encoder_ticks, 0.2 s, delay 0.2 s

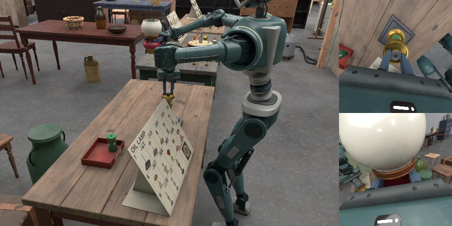R joints 96 28 -126 54 -140 -57 -118, 656 -81 400, 27 96 -1, 96 -27 1, 53. L joints 89 48 -104 116 -97 78 18, 396 181 214, 0 1 -100, -78 -63 -1, 26. Torso joints 443. Base. Camera -211 1355 805, 40 -78 -48, -89 -46 1
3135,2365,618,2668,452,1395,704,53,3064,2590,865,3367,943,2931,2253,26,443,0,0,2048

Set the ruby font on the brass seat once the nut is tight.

3135,2367,619,2671,454,1395,702,50,3078,2583,849,3366,946,2918,1625,19,444,0,0,2048
